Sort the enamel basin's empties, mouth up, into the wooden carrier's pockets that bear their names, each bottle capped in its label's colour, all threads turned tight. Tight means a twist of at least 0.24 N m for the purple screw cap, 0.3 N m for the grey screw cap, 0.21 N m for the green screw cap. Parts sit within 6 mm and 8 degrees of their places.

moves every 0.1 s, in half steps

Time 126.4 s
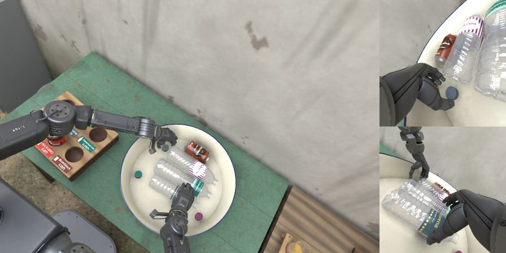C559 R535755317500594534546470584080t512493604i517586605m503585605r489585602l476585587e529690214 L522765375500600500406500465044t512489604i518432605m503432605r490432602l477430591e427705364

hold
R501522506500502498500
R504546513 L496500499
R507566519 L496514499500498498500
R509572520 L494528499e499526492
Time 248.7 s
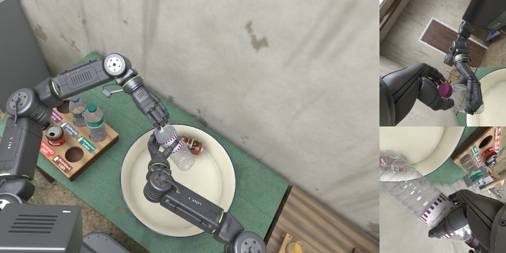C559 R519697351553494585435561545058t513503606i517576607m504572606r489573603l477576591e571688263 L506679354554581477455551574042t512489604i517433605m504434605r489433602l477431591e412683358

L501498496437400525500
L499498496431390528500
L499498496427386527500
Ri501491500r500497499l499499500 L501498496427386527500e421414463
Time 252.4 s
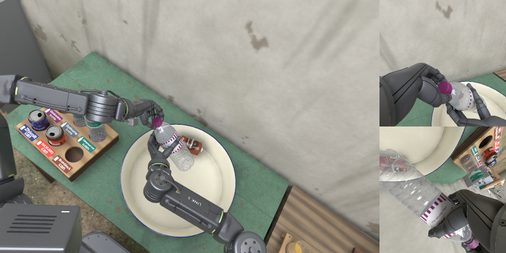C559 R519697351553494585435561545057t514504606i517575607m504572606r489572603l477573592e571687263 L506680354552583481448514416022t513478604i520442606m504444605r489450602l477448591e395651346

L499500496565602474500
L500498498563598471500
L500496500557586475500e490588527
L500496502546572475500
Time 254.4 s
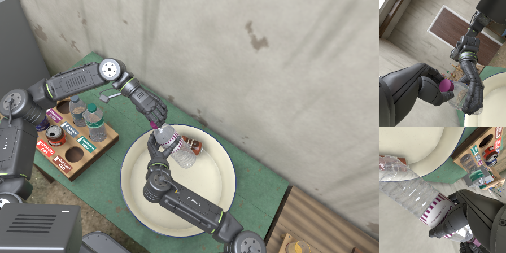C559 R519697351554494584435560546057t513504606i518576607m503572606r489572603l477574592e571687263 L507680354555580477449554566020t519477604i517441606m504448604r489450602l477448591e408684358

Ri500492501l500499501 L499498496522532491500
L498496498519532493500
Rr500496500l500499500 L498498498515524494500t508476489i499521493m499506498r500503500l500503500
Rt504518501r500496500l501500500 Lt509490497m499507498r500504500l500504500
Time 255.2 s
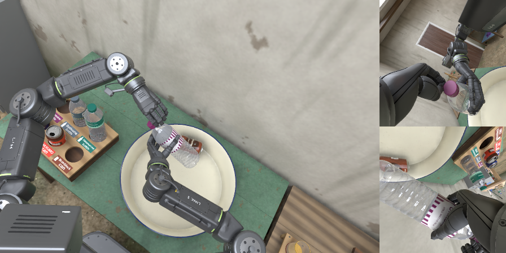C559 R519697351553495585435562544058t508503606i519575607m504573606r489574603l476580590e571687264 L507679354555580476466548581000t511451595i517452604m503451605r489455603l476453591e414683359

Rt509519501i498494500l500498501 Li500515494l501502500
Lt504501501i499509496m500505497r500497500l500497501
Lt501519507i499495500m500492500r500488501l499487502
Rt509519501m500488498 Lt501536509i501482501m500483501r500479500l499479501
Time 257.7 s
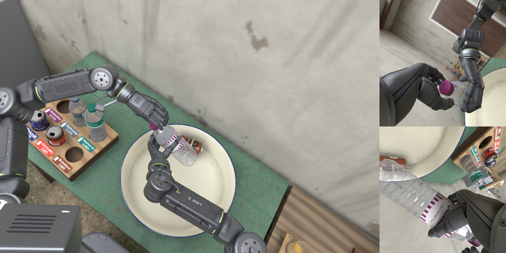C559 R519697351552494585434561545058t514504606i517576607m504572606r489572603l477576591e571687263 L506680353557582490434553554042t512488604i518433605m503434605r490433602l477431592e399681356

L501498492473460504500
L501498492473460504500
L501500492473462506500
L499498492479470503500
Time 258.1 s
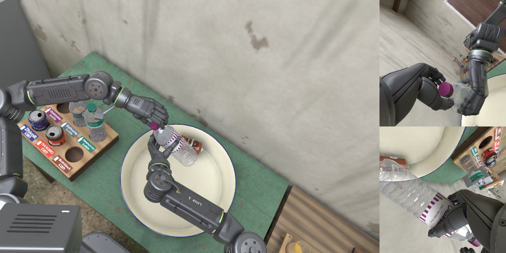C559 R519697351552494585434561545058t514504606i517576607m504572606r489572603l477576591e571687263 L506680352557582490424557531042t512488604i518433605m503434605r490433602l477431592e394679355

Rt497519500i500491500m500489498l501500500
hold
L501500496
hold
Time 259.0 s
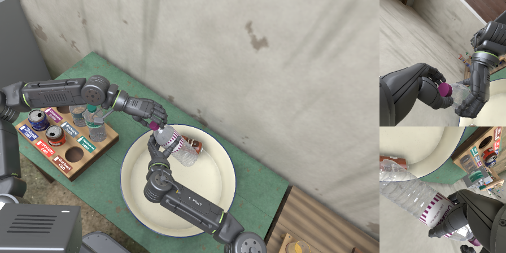C559 R519697351552494585434561545058t513504606i518576607m503572606r489572603l477577591e571687263 L506680351559580490423560521037t513485604i518435605m503436605r490435602l477433592e392679354

Ri500491500 L494500499499500492500t500496500m500505500r500505500
L496500497i500505500m500505500r500505500l500505500
Lt500496500i500505500m500505500r500505500l500505500
Ri500494501l500499500 Lt500497500i500505500m500505500r500505500l500505500
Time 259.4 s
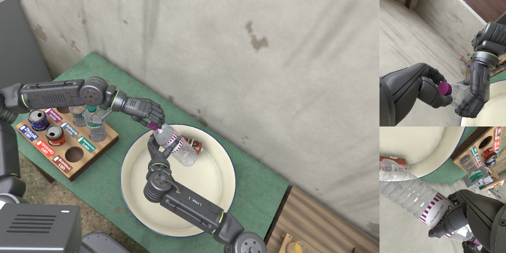C559 R519697351552494585434561545057t513504606i518575607m503572606r489572603l477577591e571687263 L505681352561578489424562521027t513481604i518441605m503442605r490441602l477440592e391680353

Lt500499500i500503500m500505500r500505500l500505500
Rl500497501 Lt500497500m500501500r500506500l500506500
Lt501484496i499508498m501503498
Ri500491500l500499500 Lt503472491i499513496m501506497
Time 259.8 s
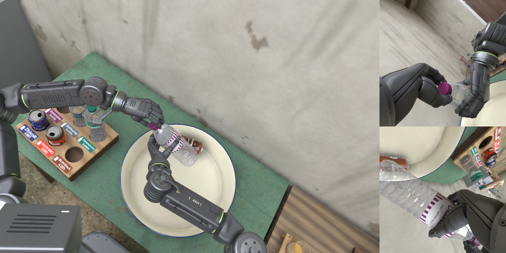C559 R519697351552494585434561545058t513504606i518576607m503572606r489573603l477575592e571687263 L505681352561578489424562521024t513479604i518443605m503443605r490448602l476446592e391680353

Lt503469487i499517494m501509496
L501498496509512497500t503471488
Ri500494501l500499501 L501498496521526497500t503470488i499519494m500512496r500502500l500502500
L501498496529538494500i499520493e532520513
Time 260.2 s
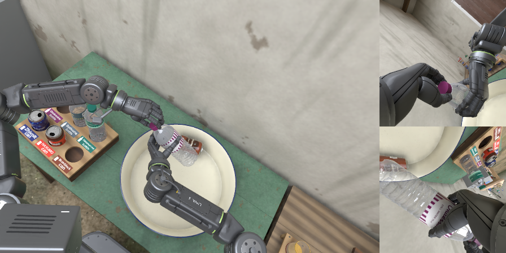C559 R519697351552494585434561545058t513504606i518575607m503572606r489572603l477575592e571687263 L505681351561578489427561529022t514478604i518442606m503444605r490449602l476448592e391681354

Ri500493501m501489498r500495500l499500500 L502498498533542493500
L500498498533544493500
L501498496533542493500
Rr501496500l500498501 L501498496533542495500t496470487m501508497
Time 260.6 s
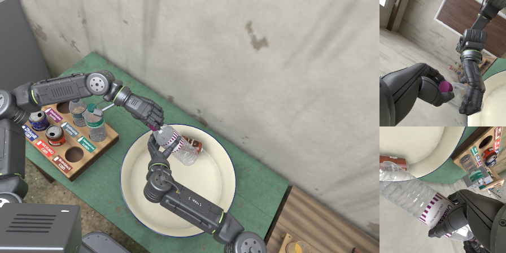C559 R519697351553494585434561545058t513504606i518576607m503572606r489572603l476575592e571687263 L505681352562578489438557554021t520478604i517442605m502446605r490450602l476449592e397684356

L501498496531540495500
Ri499491500l501500500 L501498496529538496500t492471487
L501498496527534496500t490471488i500521493m502507497
L498498498525532496500t488472488e536494506
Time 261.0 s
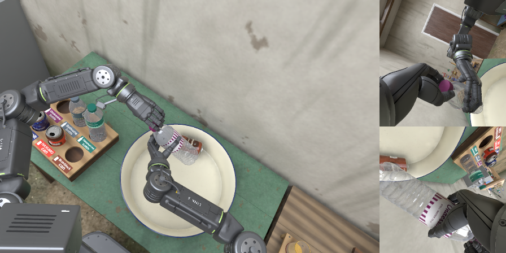C559 R519697351553494585435561545057t514503606i517574607m503571606r489571603l477576591e571687263 L505680352561578489451549573020t522476604i516441606m503447605r490450602l476449592e403685357

R500498498t497519500i500494501 L499500496525530496500
Ri500495501r501498500 L498498498519524497500t486472487i501523492
hold
Ri500492500r501496500l499499500 Lt485472487
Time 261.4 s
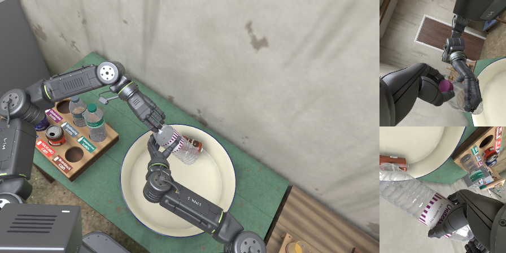C559 R519697351553493584435561546058t514503606i517575607m503571606r490572603l477576591e571687263 L505680352562578489461543581020t522476604i518441606m503447605r490450602l476449592e406684358

hold
L499500496
Ri500495500m501491498r500499500
Lt491475490i499519494m501506498
Rr500497500 Lt494490497i500508498m501503499
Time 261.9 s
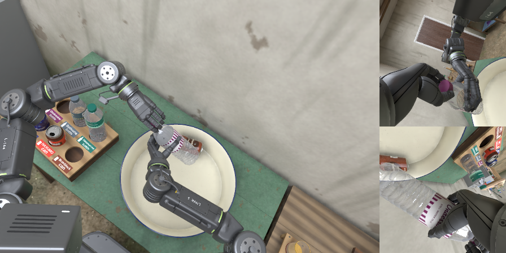C559 R519697351553493584435561546057t514503606i517574607m504571606r489572603l476576591e571687263 L505680352562578489461543582020t521476604i518441606m503446605r490450602l476449592e407684358

Lt500501500i500499500m500499500
Lr500499500l500499500
Lt498502500i500499500m500498500r500497500l500497500
Lt498502500i500498500m500498500r500496500l500496500
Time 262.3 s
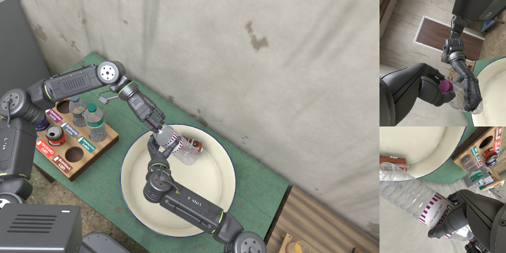C559 R519697351553494585435561545057t514503606i517574607m504571606r489572603l476576591e571687263 L505681352562578489462542582024t522478604i518438606m502445605r490449602l476448592e407684358

Lt498505500i500496500m500495500r500494500l500494500
Lt495510501i500492500m501488500r500489500l500487500
Lt494510501m501486500r500486500l500488500
Lt494506500i499497499m501491500r500489500l501490500
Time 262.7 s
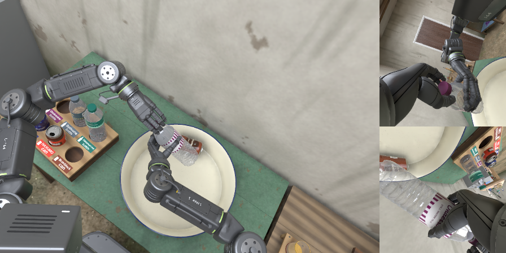C559 R519697351553494585435561545057t514503606i517574607m504571606r489572603l476575592e571687263 L505681352561578489462542582042t517487605i518431606m503433605r490437602l476435592e407684358

Li499500499m500498500l501495500
Lt498501500
Lm500502500
Lt499500500
Lt499500500
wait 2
B500502500
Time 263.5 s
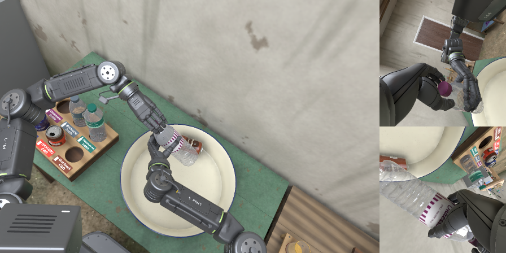C559 R519697351552494585434561545057t514503606i517574607m504571606r489572603l476575592e571687263 L505681352562578489462542582045t513490604i517431605m503432605r490432602l477430592e407684358

Rm500490498l501499500 B500510500
B501524500
B501538500
B501550500
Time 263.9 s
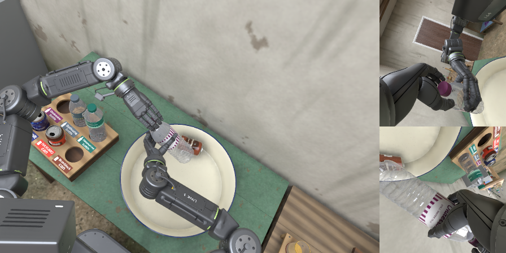C559 R514697355552494585434560545057t514503606i517574607m503571606r489571603l476575592e564687268 L500680355561578489462541583045t513490604i517431605m503432605r490432602l477430592e400684363

B501557500
B501562500
B501561500
B501558500
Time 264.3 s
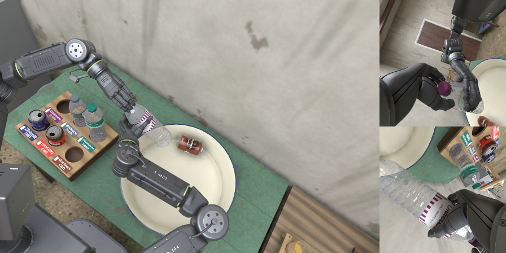C559 R492697370552494585434561545057t514503606i517574607m503571606r489571603l476575592e545687282 L478681370562578489462542582045t513490604i517431605m503432605r490432602l477430592e380684377

B501550500
B501540500
B501527500
B500513500
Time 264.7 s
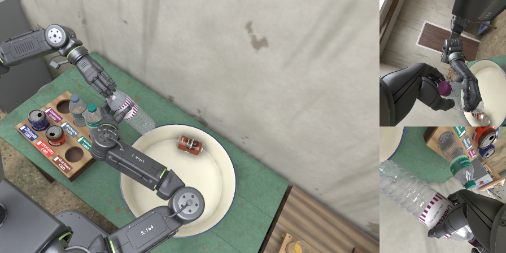C559 R478697380553494585435561544057t514503606i517574607m503571606r489571603l476575592e531687291 L464681381562578489462542582045t513490604i517431605m503432605r490432602l477430592e366684387

hold
hold
hold
Rt495519500i500494501l501499500
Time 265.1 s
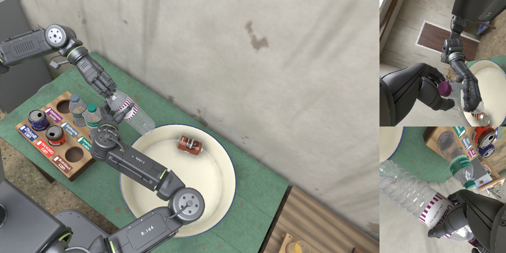C559 R479697379553494585434561545057t514503606i517574607m503571606r489571603l476575592e530687292 L465680380561578489462542583045t513490604i517431605m503432605r490432602l477430592e366684387

hold
hold
hold
hold
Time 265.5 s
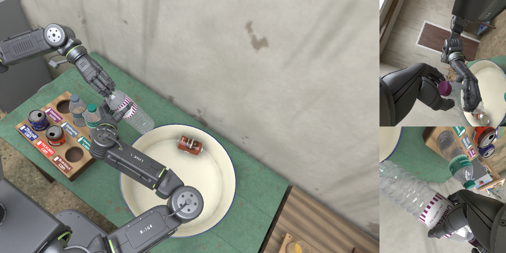C559 R478697380552494585434561545058t514503606i517575607m503571606r489571603l476575592e530687292 L464681380562578489462542582045t513490604i517431605m503432605r490432602l477430592e365684387

L484476499498492500500
R499498504 L465456503494484499500
R497494534 L453438505488472498500
R487488567501496504500 L449432504484464499500
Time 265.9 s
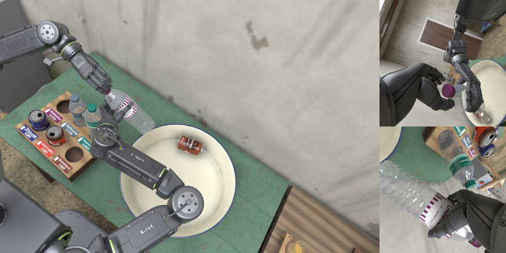C559 R478697381553494585434561545058t514503606i517575607m503571606r489571603l476575592e530687292 L460676381562578491457544579045t513490604i517431605m503432605r490432602l477430592e361683386

R467480596504490513500 L455428505482458499500
R442474610506482523500 L463428506480454499500
R418472611509476532500 L469426505480454499500e449466480
R401470604509472536500 L471424504480454499500e453462478
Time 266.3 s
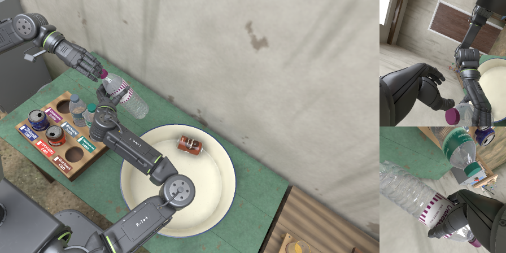C559 R471694397547497588426554541058t514503606i517575607m503571606r489571603l476574592e523688302 L454665383564577498441551562045t513490604i517431605m503432605r490432602l477430592e352679383

R387472589508470538500 L471424504480454499500e457458477
R375474575506472539500 L471424504480452501500
R365478560504472539500 L471424504480452501500
R357480544500476536500 L471424506482454501500
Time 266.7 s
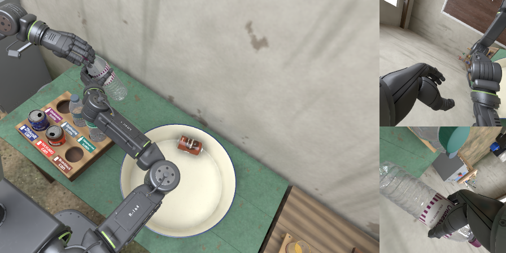C559 R453691410534502594412537531058t514503606i517575607m503571606r489571603l476575592e512690312 L450654384563578505427556540045t513490604i517431605m503432605r490432602l477430592e346672380

R350486525498476536500 L471426506484462499500
R347490510496480536500e411508551 L473430506488472500500
R346504498492482535500e414492545 L479448503492482501500
R351522493491486533500e419482538 L488468500
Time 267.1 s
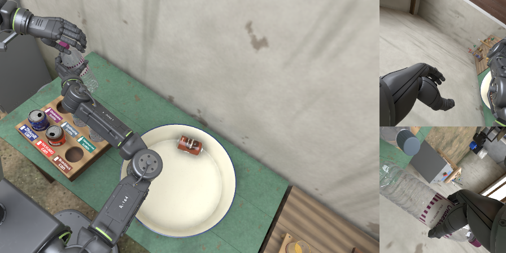C559 R430689414523509597404520521058t514503606i517574607m503571606r489571603l476575592e498692321 L445644386561578510422558522045t513490604i517431605m503432605r490432602l477430592e343667377

R372554490487488530500e431488530
R398586490488492526500e440522521
R436616494489494520500e460556508
R466630495492496513500e472588498
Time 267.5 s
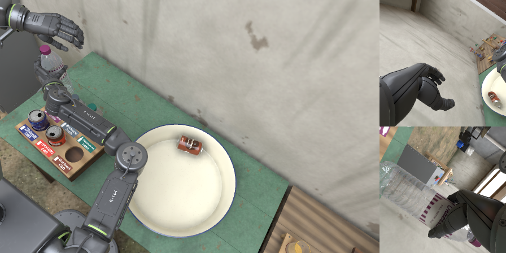C559 R413700414517518597401506516058t513503606i517574607m503571606r489571603l476575592e489693325 L444642386561579510421558520045t513490604i517431605m503432605r490432602l477430592e343666377

R487626494e483592489
R495606495m501490498r500497499l501498501
R499572496
R499538496
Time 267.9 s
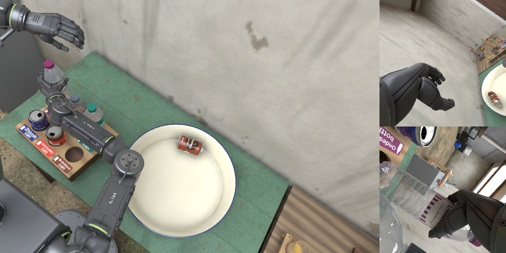C559 R411718414515520597401504514058t513503606i517574607m504571606r489572603l476575592e487706323 L445642386561579510421558520045t513490604i517431605m503432605r490432602l477430592e343666377

hold
hold
hold
hold
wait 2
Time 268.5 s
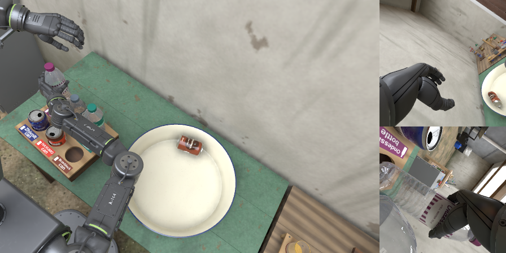C559 R411720413515520597401504514058t512503606i517574607m504571606r489572603l477575592e486707323 L445642386561579510421558521045t513490604i517431605m503432605r490432602l477430592e343667377

hold
R503496496 L503498496
Rt498519501l500498501
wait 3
R499510496500500502500
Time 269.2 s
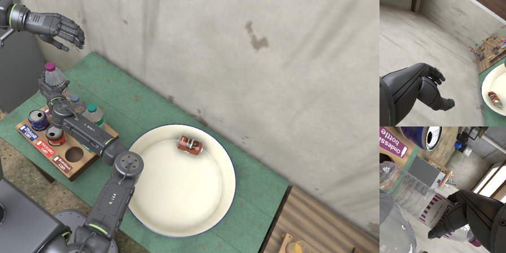C559 R411720413515520597401504514059t513501606i517575607m504571606r489572603l476574592e487707323 L445642386561579510421558521045t513490604i517431605m503432605r490432602l477430592e344666377

R499522496499500504500r500498500
R498534498
R498544498
R498552498r501496500
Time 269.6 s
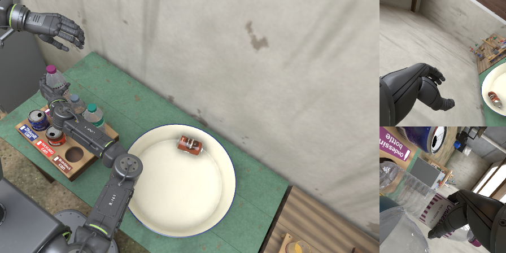C559 R411724414515521597401503514059t513501606i517575607m504571606r489572603l476574592e486711322 L445642386561579510421558521045t513490604i517431605m503432605r490432602l477430592e344666377

R499558496
R501556496
R501550496r500498500
R501536496
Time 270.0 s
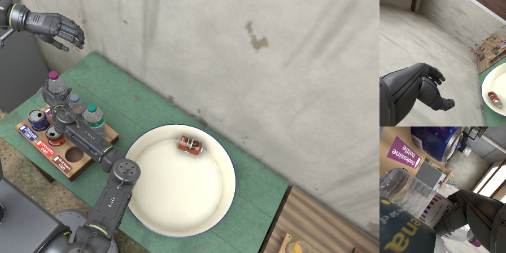C559 R411732413514521597401502514059t513501606i517575607m504571606r490572603l476574592e484718320 L445642386561579510421558521045t513490604i517431605m503432605r490432602l477430592e344666377

R501524496r500497500
hold
hold
hold
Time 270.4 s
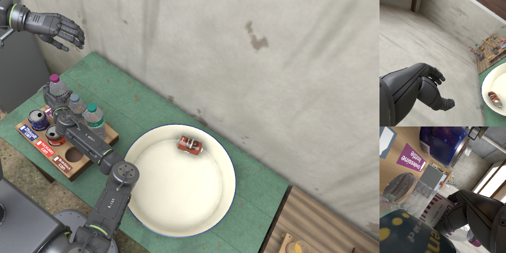C559 R411736413514521597401502514059t513501606i517575607m504571606r489572603l476574592e483720319 L445642386561579510421558521045t513490604i517431605m503432605r490432602l477430592e344666377

R500500498
hold
L501500496
Rt498515501i500495501m500493499
Rt499505500i500498500m500497499r500499500l500499500
Rt500499500i500500501m500501500r500501500l500501500
Rt500499500i500501500m500502500r500502500l500502499 L501498496
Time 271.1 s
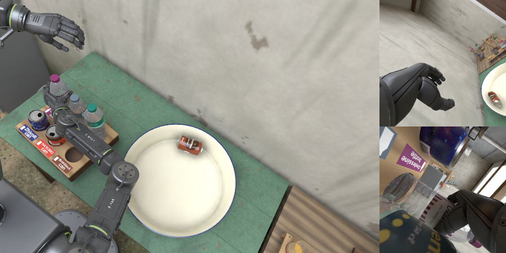C559 R411736413514521597401502514065t513497605i517577607m503572606r489572603l475574592e483720319 L445642386561579510421558521045t513490604i517431605m503432605r490432602l477430592e344667377

Rt499500500i500501500m500502500r500503500l500503499
Rt500501500i500501500m500502500r500503500l500503499
Rt500501500i500504499m500506499r500507500l501504498
Rt500497499i501507498m500512499r500511500l500509496
Rt499495499i501508498m500513499r500511499l501510495
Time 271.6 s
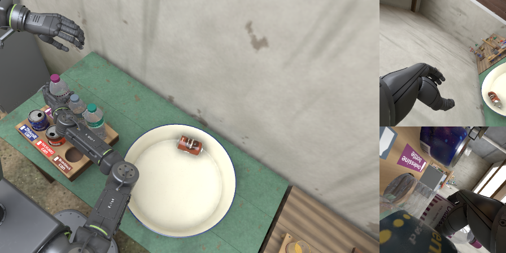C559 R411736413514521597401502514074t513494604i517582606m503580606r489581603l476579590e483720319 L445642386561579510421558520045t513490604i517431605m503432605r490432602l477430592e344667377

Rt499495499i501510497l501507496
Rm500503500r500504499l501503498
Ri500502499l500502499
Ri500498501
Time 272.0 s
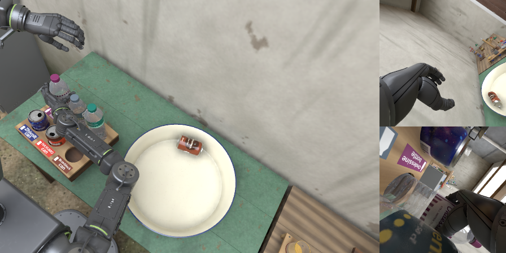C559 R411736413514521597401502514081t512489603i518590604m503588606r489588602l477584588e483720319 L445642386561579510421558521045t513490604i517431605m503432605r490432602l477430592e344666377

R501500496t500502501i500497501
hold
R501502496
hold
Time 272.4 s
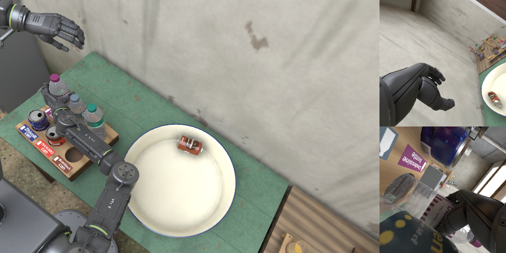C559 R411736413514521597401502514081t512491604i518587605m503588606r489588602l477586587e483720319 L445642386561579510421558521045t513490604i517431605m503432605r490432602l477430592e344666377

R500502498
R500502498
hold
hold
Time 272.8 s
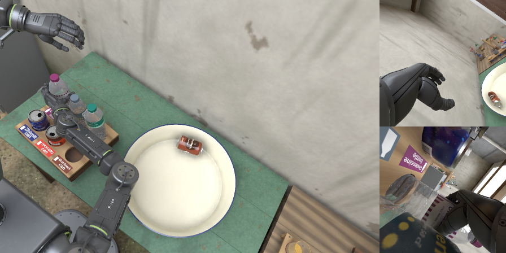C559 R411737413514521597401502514081t512492604i518587605m503588606r489588602l477586587e483721318 L445642386561579510421558521045t513490604i517431605m503432605r490432602l477430592e344666377

R501498494
R498494486
R495472465
R493444442t500502501i500498501m500498500r500498500l500499501
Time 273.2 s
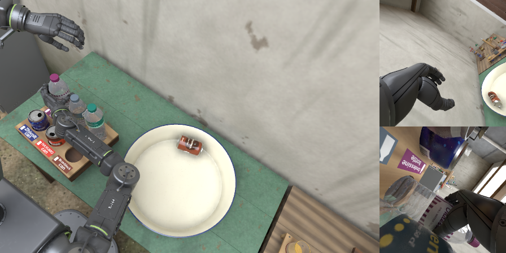C559 R410735411514521597401502514081t512492604i518587605m503588606r489588602l477586587e483721318 L445642386561579510421558521045t513490604i517431605m503432605r490432602l477430592e344666377

R492410424t500504501i500496501m500499500
R493388416501500504500t500513503i499491502m500497500
R507374418500502510500t500502501i500499500m500500499e551436508
R524372425499504518500t500496499i500503499m500499500e562418506
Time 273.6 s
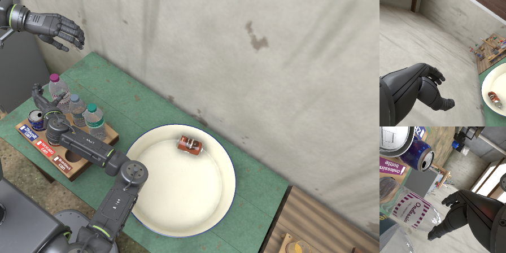C559 R410719399514521597401500515073t513498606i518582606m503586605r489586602l477585587e490715318 L445642386561579510421558521045t513490604i517431605m503432605r490432602l477430592e344667377

R559382436498508526500e578430490
R591396448496510536500e590458468
R620414458495512542500
R637428467495514546500
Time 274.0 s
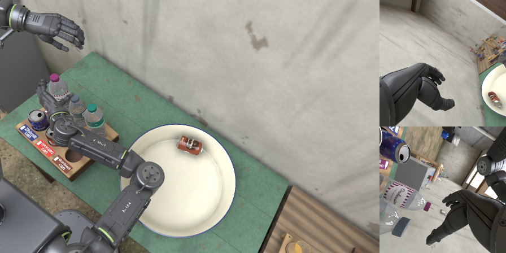C559 R422704392515526595403483520080t512493604i518585605m503585606r489586602l477585587e503707315 L445642386561579510421558521045t513490604i517431605m503432605r490432602l477430592e344667377

R648442475493514545500
R651452479493514547500
R655462480493514547500
R657474478491514547500
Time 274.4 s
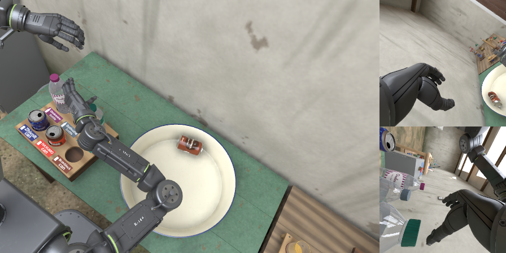C559 R445697388514533593412461527080t512493604i518585605m503585606r489586602l477585587e517710303 L445642386561579510421558521045t513490604i517431605m503432605r490432602l477430592e343667377

R660488475491516547500
R658502472489516547500
R657516470489516547500
R653526467486516548500
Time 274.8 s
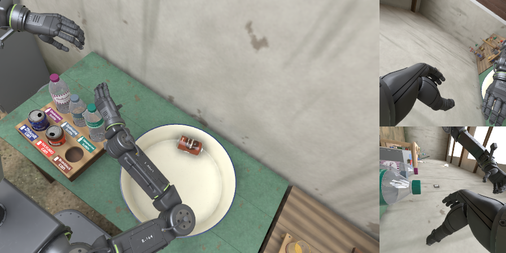C559 R469698384512542590427443537080t512493604i518585605m503585606r489586602l477585587e528713286 L445642386561579510421558521045t513490604i517431605m503432605r490432602l477430592e343667377

R649538465486516548500
R647546465484516548500
R644556462485518546500
R640562461483518546500
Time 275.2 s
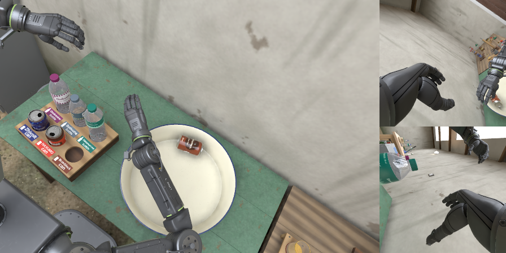C559 R491705379507552585447430547080t512493604i518585605m503585606r489586602l477585587e533716268 L445642386561579510421558521045t513490604i517431605m503432605r490432602l477430592e343667377

R636570459483518546500
R632574458482520548500
R628578459480520548500
R626580459481520546500
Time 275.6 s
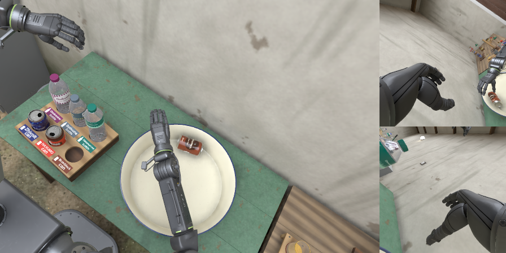C559 R511717373501561580470424558080t512493604i518585605m503585606r489586602l477585587e535717254 L445642386561579510421558521045t513490604i517431605m503432605r490432602l477430592e343667377

R624582461481520546500
R622584460481522546500
R619584462479522545500
R619584464479524543500
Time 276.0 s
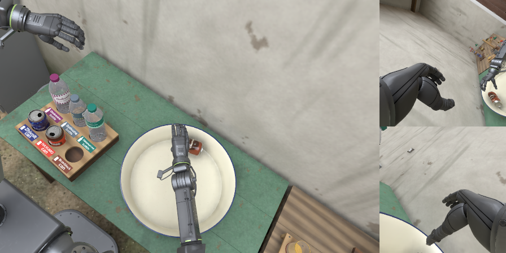C559 R529730367493568573495426568080t512493604i518585605m503585606r489586602l477585587e536713246 L445642386561579510421558521045t513490604i517431605m503432605r490432602l477430592e343667377

R619586466479524543500
R616590470479524541500
R612596481483520534500e511466530
R602598494486516526500
